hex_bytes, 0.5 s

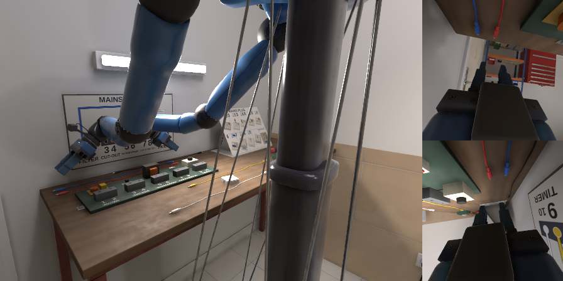R -187 286 1118, 55 64 53, -70 0 71, 30. L -534 286 779, -54 64 -54, 71 0 -71, 30. Base. Camera 384, 0 22 98, 100 -1 0

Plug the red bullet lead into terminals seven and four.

9A97FE95C800800800AF59A37FE961800800800AD9800800800
